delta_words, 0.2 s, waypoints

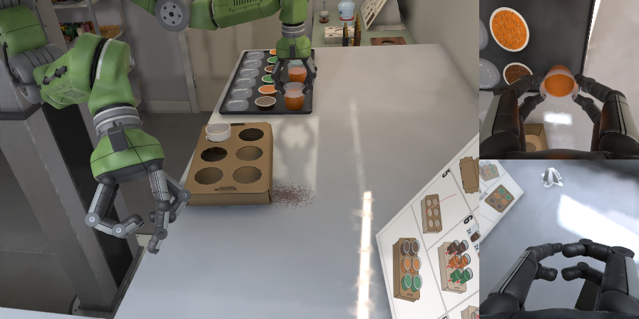R -148 364 359, 24 71 -66, -94 0 -34, 0, tips 0 0 147, 18 11 108, -18 11 108, -18 -11 108. L 108 481 1040, 0 100 0, 99 0 -16, 44, tips 18 30 146, 18 -30 146, -18 -30 146, -18 30 146. Base. Camera 545, -5 56 82, 100 9 0

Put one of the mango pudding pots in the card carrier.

R right 0t500500500i500500500m500500500r500500500 L up 1 close 16t500485495i500521494m500520494r500479494 B500500500
